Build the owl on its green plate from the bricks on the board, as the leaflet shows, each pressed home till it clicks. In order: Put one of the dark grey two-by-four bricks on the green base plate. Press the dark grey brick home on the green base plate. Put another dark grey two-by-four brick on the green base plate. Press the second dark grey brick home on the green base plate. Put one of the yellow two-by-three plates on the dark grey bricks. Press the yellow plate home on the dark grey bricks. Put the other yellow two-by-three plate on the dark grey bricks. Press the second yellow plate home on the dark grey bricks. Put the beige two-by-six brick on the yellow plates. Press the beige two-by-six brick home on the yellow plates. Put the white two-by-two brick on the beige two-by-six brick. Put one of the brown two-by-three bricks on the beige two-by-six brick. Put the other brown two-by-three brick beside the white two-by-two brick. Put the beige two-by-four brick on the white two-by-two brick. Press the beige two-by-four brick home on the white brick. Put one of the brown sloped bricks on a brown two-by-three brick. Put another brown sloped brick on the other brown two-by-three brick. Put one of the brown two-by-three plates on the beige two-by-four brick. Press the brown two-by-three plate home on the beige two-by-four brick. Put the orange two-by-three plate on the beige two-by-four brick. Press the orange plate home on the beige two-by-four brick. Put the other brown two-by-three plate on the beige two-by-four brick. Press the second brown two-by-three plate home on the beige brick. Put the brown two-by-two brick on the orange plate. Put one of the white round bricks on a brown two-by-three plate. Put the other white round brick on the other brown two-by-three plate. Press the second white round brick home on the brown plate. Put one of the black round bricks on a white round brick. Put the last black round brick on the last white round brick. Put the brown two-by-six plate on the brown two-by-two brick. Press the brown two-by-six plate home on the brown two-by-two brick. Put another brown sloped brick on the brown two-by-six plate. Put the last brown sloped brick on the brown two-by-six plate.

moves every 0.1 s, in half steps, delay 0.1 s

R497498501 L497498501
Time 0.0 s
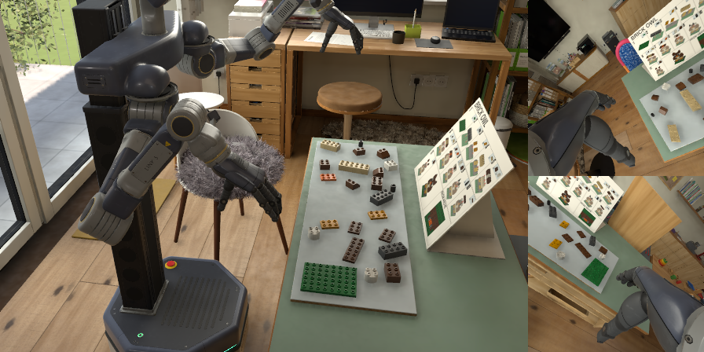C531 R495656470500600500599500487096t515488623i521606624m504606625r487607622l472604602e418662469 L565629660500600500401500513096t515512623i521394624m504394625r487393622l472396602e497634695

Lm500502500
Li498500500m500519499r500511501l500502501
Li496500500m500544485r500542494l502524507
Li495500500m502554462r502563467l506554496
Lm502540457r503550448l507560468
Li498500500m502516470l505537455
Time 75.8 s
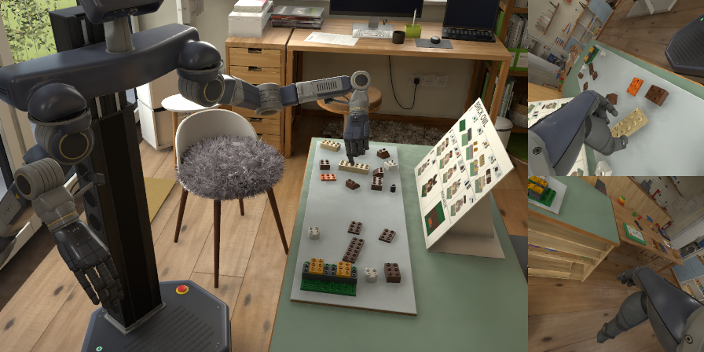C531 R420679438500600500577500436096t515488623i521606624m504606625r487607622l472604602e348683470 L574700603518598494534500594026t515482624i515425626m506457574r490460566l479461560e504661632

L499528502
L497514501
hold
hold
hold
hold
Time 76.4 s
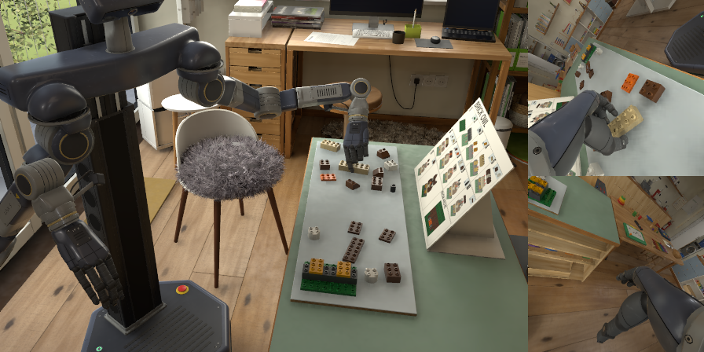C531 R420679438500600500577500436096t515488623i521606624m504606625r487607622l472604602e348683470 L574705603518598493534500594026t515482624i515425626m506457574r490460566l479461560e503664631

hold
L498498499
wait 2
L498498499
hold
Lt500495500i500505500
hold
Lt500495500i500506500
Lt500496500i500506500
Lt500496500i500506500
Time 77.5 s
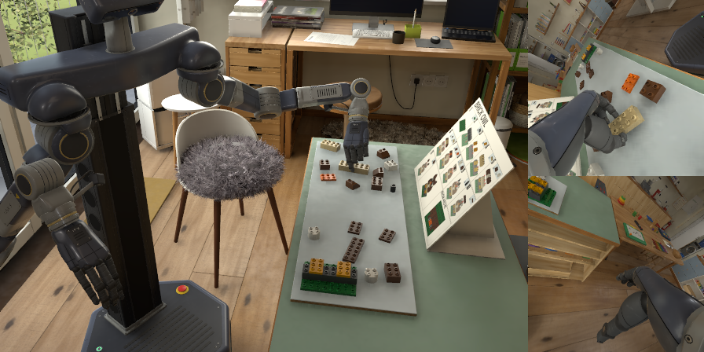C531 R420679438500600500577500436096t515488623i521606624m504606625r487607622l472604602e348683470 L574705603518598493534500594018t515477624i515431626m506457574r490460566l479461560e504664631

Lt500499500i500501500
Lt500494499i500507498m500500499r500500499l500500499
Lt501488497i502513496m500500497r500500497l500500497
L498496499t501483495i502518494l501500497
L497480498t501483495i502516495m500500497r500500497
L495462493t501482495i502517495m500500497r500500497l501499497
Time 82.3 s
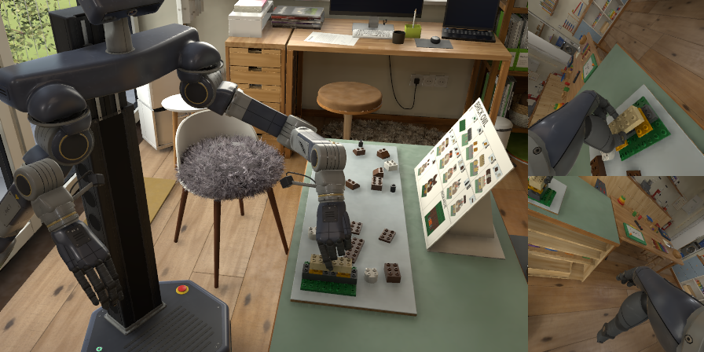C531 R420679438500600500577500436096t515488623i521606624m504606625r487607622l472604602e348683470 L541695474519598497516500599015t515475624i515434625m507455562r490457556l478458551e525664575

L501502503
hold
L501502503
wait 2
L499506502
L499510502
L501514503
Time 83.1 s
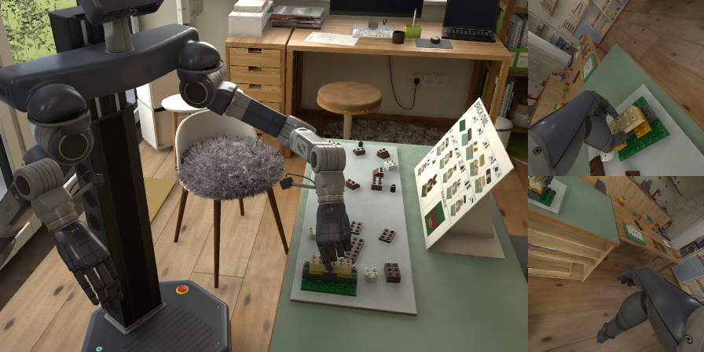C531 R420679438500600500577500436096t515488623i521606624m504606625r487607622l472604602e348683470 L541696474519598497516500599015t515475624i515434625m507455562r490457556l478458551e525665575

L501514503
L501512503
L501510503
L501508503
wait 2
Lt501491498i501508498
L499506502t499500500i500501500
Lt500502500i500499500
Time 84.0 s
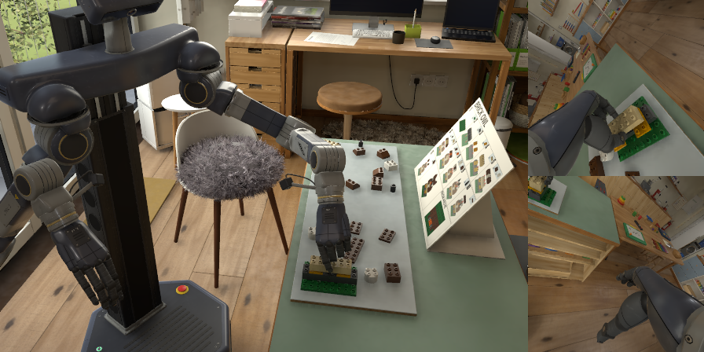C531 R420679438500600500577500436096t515488623i521606624m504606625r487607622l472604602e348683470 L541696474519598497516500599016t515475624i515433625m507455562r490457556l478458551e525665575

L501502503t500503500i500497500
L501488503t500503500i500496500
L499472502t500504500i500495500m500501503r500501502l500501501
L502466497i500496500m500502507r500502506l501503503
L510470487m500502507r500501504l501502505
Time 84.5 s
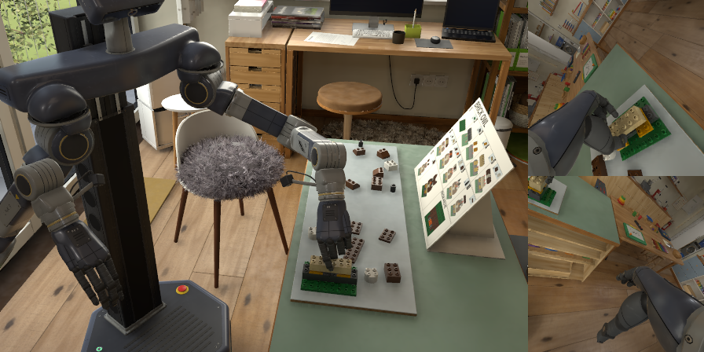C531 R420679438500600500577500436096t515488623i521606624m504606625r487607622l472604602e348683470 L541693474519598497516500599023t514480624i515428625m507456564r490458557l478459552e525664575

L527484469t501500500m500500506l500501503
L538498457m500499505r500501505l500500502e504472456
L527508472r500501505l500500502
L508512493m499500503
L499514502r500500502l501500502
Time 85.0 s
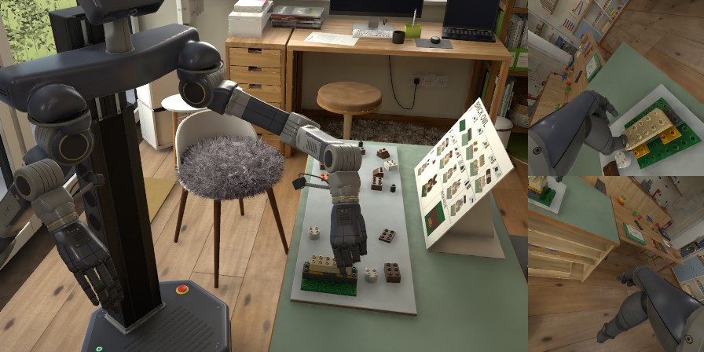C531 R420679437500600500577500436096t515488623i521606624m504606625r487607622l472604602e348683470 L548692467519598498516499599024t515480624i515426625m507456573r490460565l478461557e527658566

L498518503m500500501
L501522503l501500502
L501530503
L503534502l500500501
L505540503t502500501
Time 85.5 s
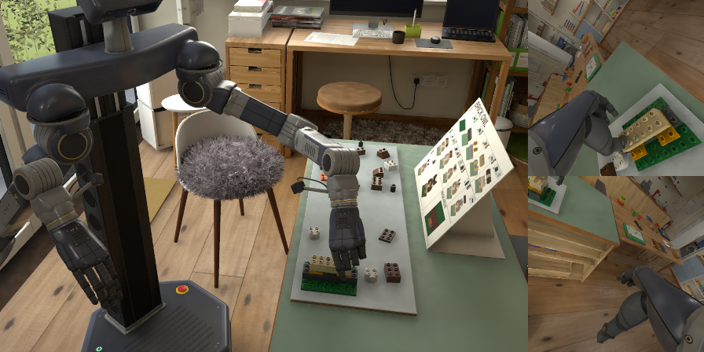C531 R420679438500600500577500436096t515488623i521606624m504606625r487607622l472604602e348683470 L548694467520598497516500599025t513481624i515426625m506457574r490460566l479461559e526660566

L506542506t503499501
L506540506
L506530506t505498502
L506518506
L504504505
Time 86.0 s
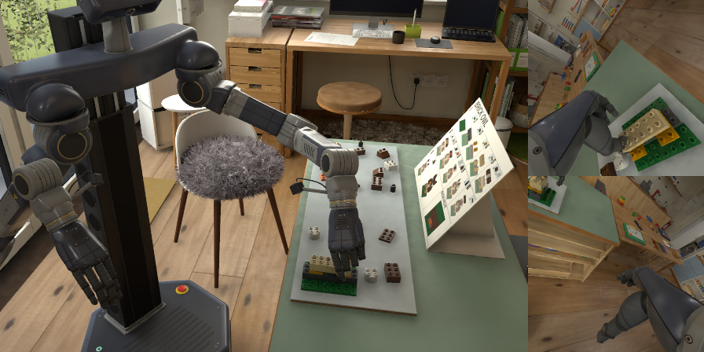C531 R420679438500600500577500436096t515488623i521606624m504606625r487607622l472604602e348683470 L548694467520598499515498599025t513481624i515426625m506457574r490460566l479461559e526659565

L502492505496500503500t505499501
L494482506
L483476506t502500500
L463480509t498501499
L442490509e501504514
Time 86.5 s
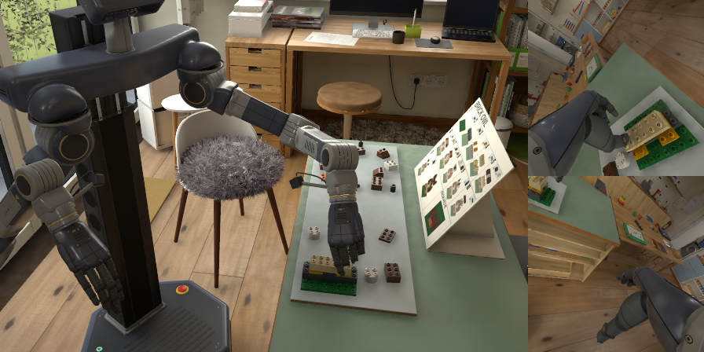C531 R420679438500600500577500436096t515488623i521606624m504606625r487607622l472604602e348683470 L546690467519598497515500599024t518480625i515426625m506457574r490460566l479461559e526659567

L435500509
L440508510t499500500
L464512507t499500500
L488514505
L498516503
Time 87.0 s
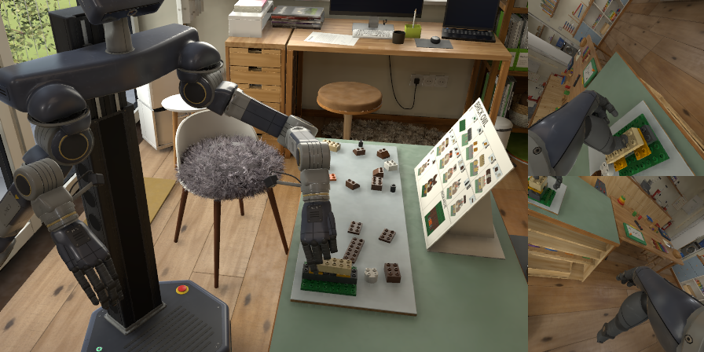C531 R420679438500600500577500436096t515488623i521606624m504606625r487607622l472604602e348683470 L532692469519598497515500599024t515481625i515426625m506457574r490460566l479461559e525662570

L499520502
L501522503
L503530502
L506534501
L508540502
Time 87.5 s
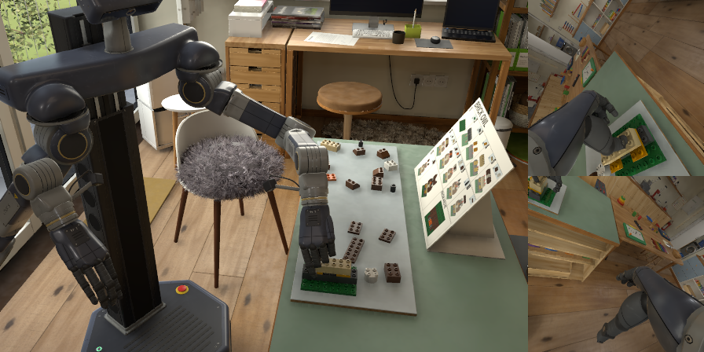C531 R420679438500600500577500436096t515488623i521606624m504606625r487607622l472604602e348683470 L532694469520598497515500599025t514482624i515426625m506457574r490460566l479461559e525664570

L507542504t502498500
L509540505
L510530503t504497501
L507518504
L505504503
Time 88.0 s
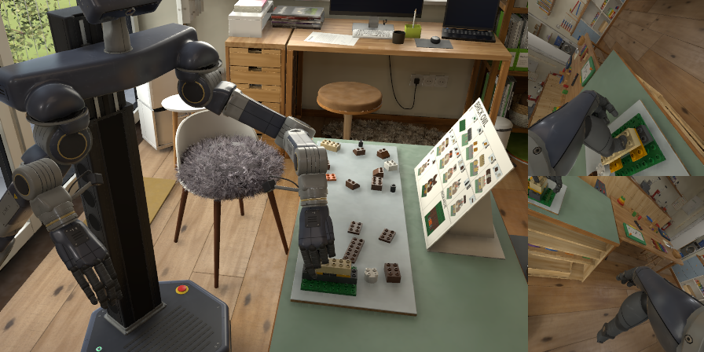C531 R420679438500600500577500436096t515488623i521606624m504606625r487607622l472604602e348683470 L532694469520598499515498599025t514481623i515426625m506457574r490460566l479461559e525663569

L503488502t504498501e505492507
L501468503
L498454503t500500501
L498466503t498501500
hold
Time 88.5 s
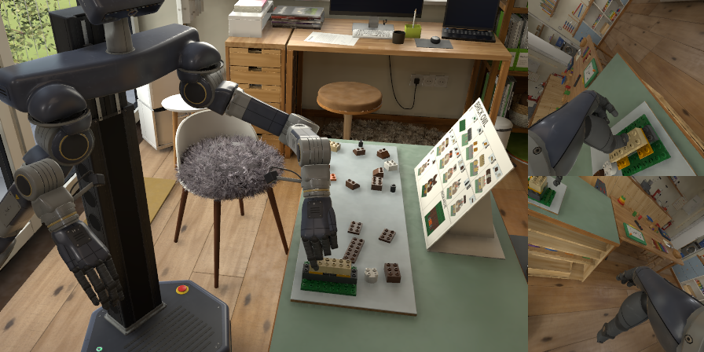C531 R420679438500600500577500436096t515488623i521606624m504606625r487607622l472604602e348683470 L532688469519598497515500599023t517480625i515426625m506457574r490460566l479461559e526660570

hold
hold
L499498502
hold
hold
hold
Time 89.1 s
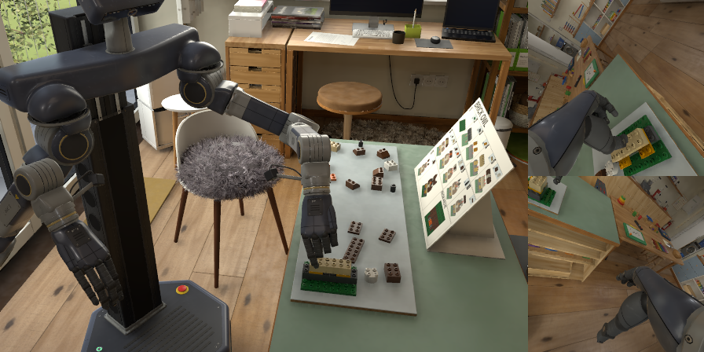C531 R420679438500600500577500436096t515488623i521606624m504606625r487607622l472604602e348683470 L532687469519598497515500599024t516480625i515426625m506457574r490460566l479461559e526660570

L499514502
L498526503
L498524503
L499518502
L499516502
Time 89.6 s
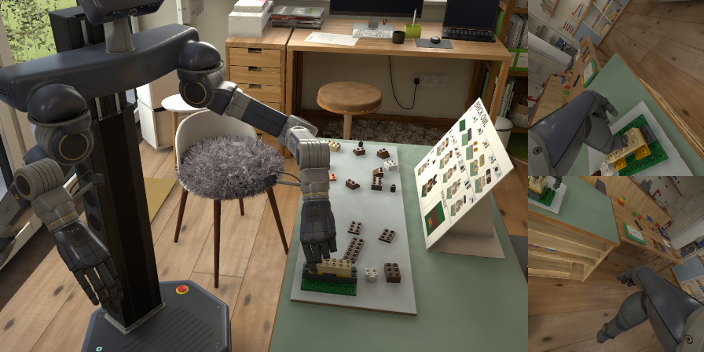C531 R420679438500600500577500436096t515488623i521606624m504606625r487607622l472604602e348683470 L532692469519598497516500599024t516480625i515426625m506457574r490460566l479461559e526662570

L499516502
L501516503
L501518503
L503528502
L505536503
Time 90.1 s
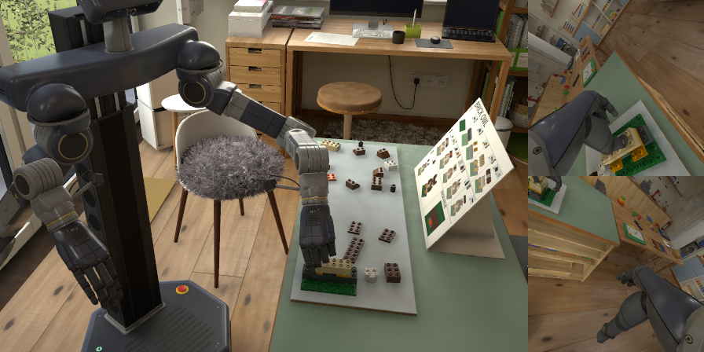C531 R420679438500600500577500436096t515488623i521606624m504606625r487607622l472604602e348683470 L532694469519598497515500599025t514481624i515426625m506457574r490460566l479461559e525664570

L505538503
L507534504
L507524504
L507512504
L505500503t503500501
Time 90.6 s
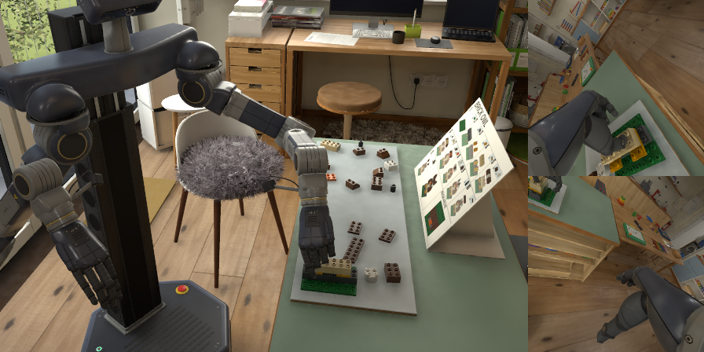C531 R420679438500600500577500436096t515488623i521606624m504606625r487607622l472604602e348683470 L532694469520598499515498599024t514481624i515426625m506457574r490460566l479461559e525663569

L503488504
L503480502e507488504
L511474501t499500500
L533480498
L556490495
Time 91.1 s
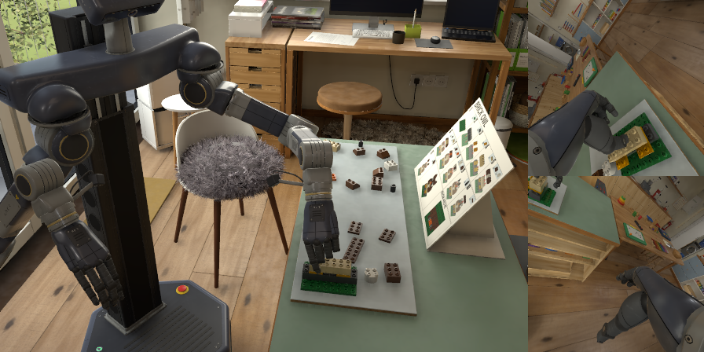C531 R420679438500600500577500436096t515488623i521606624m504606625r487607622l472604602e348683470 L535690469519598497515500599024t516481625i515426625m506457574r490460566l479461559e526661570

L564500492
L558506494
L534510496
L512512500
L499516502
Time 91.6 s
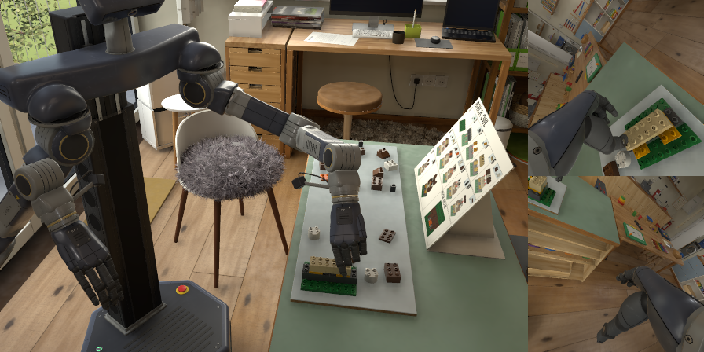C531 R420679437500600500577500436096t515488623i521606624m504606625r487607622l472604602e348683470 L548692467519598497516500599024t515481625i515426625m506457574r490460566l479461559e526658566

L498516503
L499516502
L501518503
L503528504
L503536502
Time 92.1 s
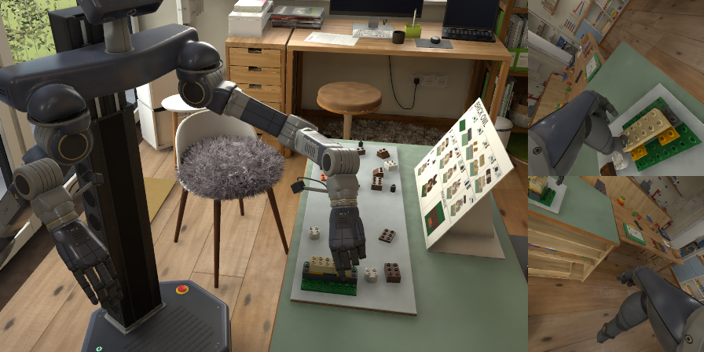C531 R420679438500600500577500436096t515488623i521606624m504606625r487607622l472604602e348683470 L548694467520598497515500599025t514481624i515426625m506457574r490460566l479461559e526660566

L505538503
L507534504
L506524506
L506512506t503498500e501502510
L504500505
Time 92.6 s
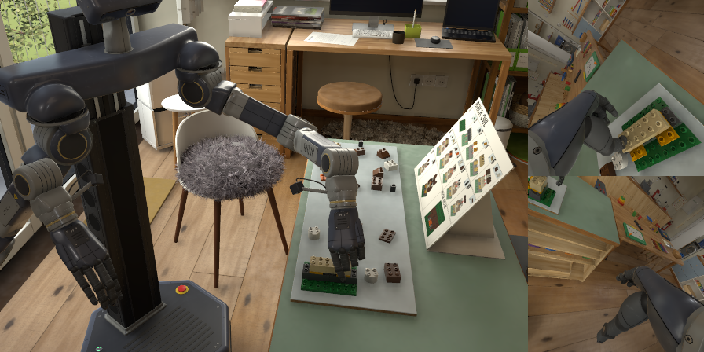C531 R420679438500600500577500436096t515488623i521606624m504606625r487607622l472604602e348683470 L547694467520598499515498599025t514481624i515426625m506457574r490460566l479461559e526660565

L502486505t503498500
L498466503
L496454503t499500500
L496468503
L499488502
